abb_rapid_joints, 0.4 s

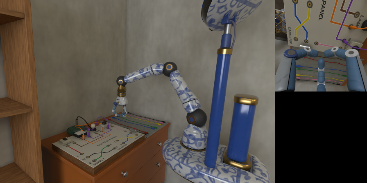R joints 14 32 38 88 -22 67 45, 546 100 1057, 1 -3 -100, 96 -29 2, 18, tips 0 -17 133, 15 8 132, -15 9 133. Torso joints 573. Base. Camera -158 940 1439, 55 -81 -18, -82 -57 4
MoveAbsJ [13.7,31.9,37.6,88.1,-22.3,67.2,45.2], vmax, fine, tool0;
g_MoveTo 18.1;
Set_thumb [0.0,-16.9,132.8];
Set_index [15.0,8.3,132.3];
Set_middle [-14.6,9.0,132.7];
Set_torso [572.7];
Set_base [0.0,0.0,0.0];

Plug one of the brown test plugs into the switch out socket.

MoveAbsJ [22.8,35.9,37.8,85.9,-17.0,80.4,28.2], vmax, fine, tool0;
Set_thumb [0.0,-16.1,132.2];
Set_index [14.8,8.2,132.2];
Set_middle [-15.2,9.9,132.7];
Set_base [0.1,-0.1,0.0];
